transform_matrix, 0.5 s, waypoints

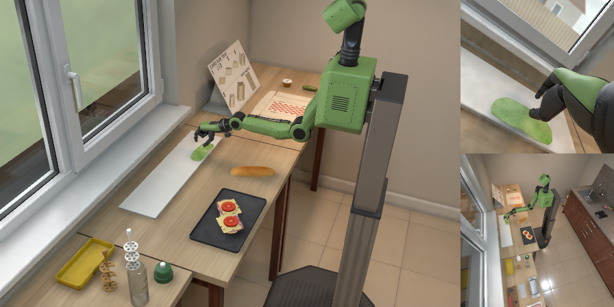R 668 -141 66, 38 3 -92, 92 -1 38, 16, tips 15 26 125, 15 68 126, 6 44 74, -10 40 66. Base. Camera -121 1639 1281, 28 -79 -55, -94 -35 2
matrix: 0.001 0.923 0.384 0.668 0.999 -0.014 0.030 -0.141 0.033 0.384 -0.923 0.066; gripper: 0.016; thumb: 0.015 0.026 0.125; index: 0.015 0.068 0.126; middle: 0.006 0.044 0.074; ring: -0.010 0.040 0.066
base: 0.000 0.000 0.000

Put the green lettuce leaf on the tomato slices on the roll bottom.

matrix: 0.001 0.920 0.392 0.668 0.999 -0.014 0.030 -0.142 0.033 0.392 -0.919 0.033; thumb: 0.015 0.025 0.125; index: 0.015 0.069 0.126; middle: 0.006 0.044 0.075; ring: -0.010 0.040 0.067
base: 0.000 0.000 -0.001
